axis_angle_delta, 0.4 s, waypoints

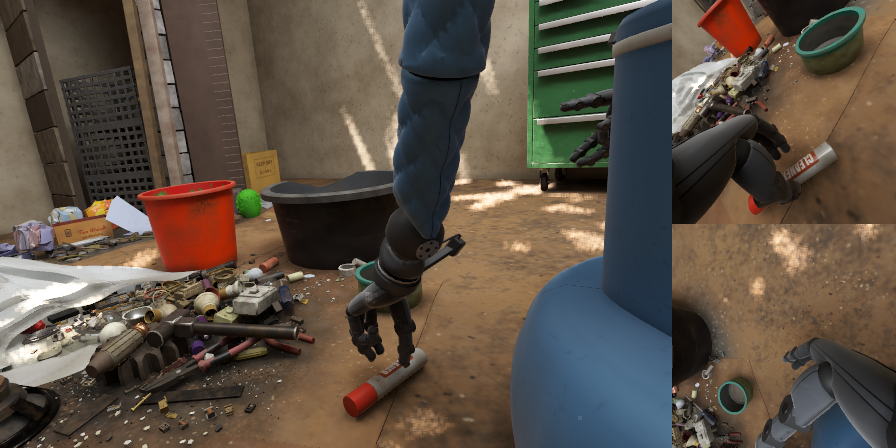R 484 -53 343, 11 91 -41, 24 -42 -88, 96, tips 17 -13 122, 29 106 123, 6 107 125, -13 40 66. L 285 371 57, -12 -9 -99, -78 -61 15, 42, tips 17 -18 123, 26 -76 124, 6 -76 125, -13 -40 67. Camera -244 457 398, 97 -5 -24, -7 -99 -10

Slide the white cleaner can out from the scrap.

right position: 0.0 0.0 0.0; thumb: 0.0 0.0 0.0; index: 0.0 0.0 0.0; middle: 0.0 0.0 0.0; ring: 0.0 0.0 0.0
left position: -0.4 -0.4 -3.2; rotation: 0.74 -0.29 0.61 0.1; gripper: 4.2; thumb: 0.0 0.1 0.0; index: 0.0 0.0 0.0; middle: 0.0 0.0 0.0; ring: 0.0 0.0 0.0
